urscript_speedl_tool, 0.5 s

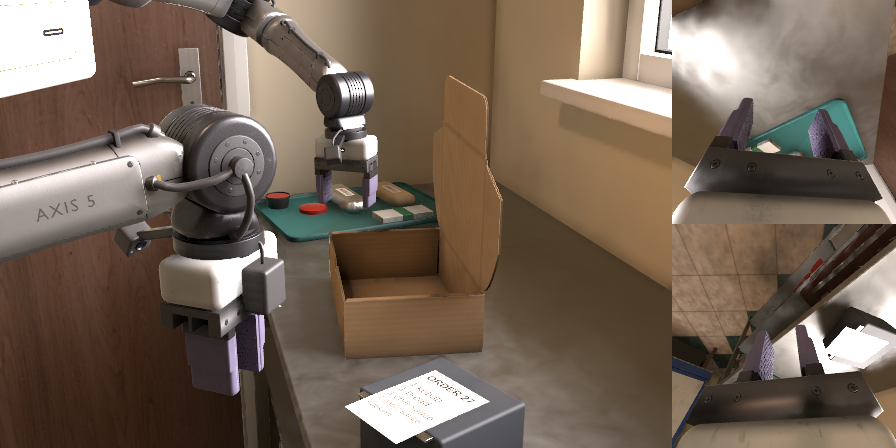R -94 303 568, 0 100 0, 40 0 92, 30. L 11 365 1278, 0 100 0, -92 1 39, 70. Base. Camera 466, -1 31 95, 100 2 0

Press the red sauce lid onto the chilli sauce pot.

speedl(in_tool([0.000, 0.000, 0.000, 0.00, 0.00, 0.00]), a=5) # right
rq_move(174) # right
speedl(in_tool([-0.178, 0.138, 0.011, -0.01, 0.00, -0.70]), a=5) # left
rq_move(66) # left
set_base([0.000, 0.000, 0.000])
